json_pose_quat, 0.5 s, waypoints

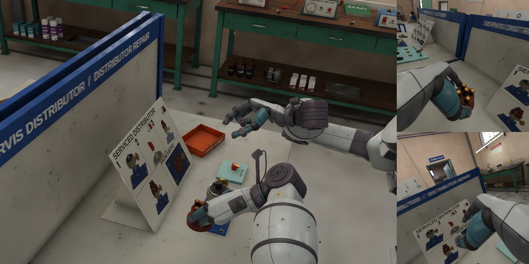R 668 -120 319, 71 45 -55, 60 -78 14, 25, tips 22 26 153, 22 89 155, 9 54 93. L 677 179 206, 57 -35 -74, -51 -86 1, 33, tips 22 -19 153, 24 -89 155, 9 -56 79. Camera 505 1035 1005, 19 -83 -53, -96 -27 8
{"right": {"position": [0.668, -0.120, 0.319], "rotation": [0.094, -0.821, -0.315, -0.467], "gripper": 0.025, "thumb": [0.022, 0.026, 0.153], "index": [0.022, 0.089, 0.155], "middle": [0.009, 0.054, 0.093]}, "left": {"position": [0.677, 0.179, 0.206], "rotation": [0.099, 0.900, -0.248, 0.345], "gripper": 0.033, "thumb": [0.022, -0.019, 0.153], "index": [0.024, -0.089, 0.155], "middle": [0.009, -0.056, 0.079]}}

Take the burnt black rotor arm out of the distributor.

{"right": {"position": [0.649, -0.090, 0.273], "rotation": [0.085, -0.866, -0.294, -0.395], "gripper": 0.022, "thumb": [0.022, 0.028, 0.153], "index": [0.022, 0.086, 0.154]}, "left": {"position": [0.676, 0.178, 0.208], "rotation": [0.099, 0.900, -0.249, 0.345], "gripper": 0.017, "thumb": [0.026, -0.055, 0.145], "index": [0.028, -0.055, 0.144]}}
